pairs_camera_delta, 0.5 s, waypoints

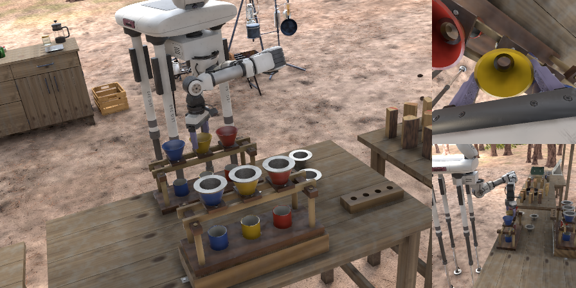R -58 -15 1795, 12 89 45, -42 45 -79, 88. Base. Camera 1010, -12 -89 -45

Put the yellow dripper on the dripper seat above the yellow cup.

position x=+0 y=+1 z=+0 grip=+20 | base forward=+0 left=+0 turn_left=+0.0
